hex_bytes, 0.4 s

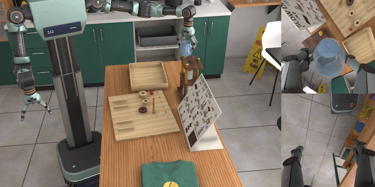R -615 994 1326, 0 100 0, 91 0 41, 126, tips 0 -75 146, 12 74 147, -12 74 147. L 264 836 1792, -2 100 -1, -85 -2 52, 67, tips 0 45 145, 12 -39 146, -12 -38 146. Base. Camera 1230, -2 55 83, 100 4 0

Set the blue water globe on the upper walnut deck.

8008008008008008000008008008008008008008008008006DF7799428257F97FC963800800800800800800800800800800800800
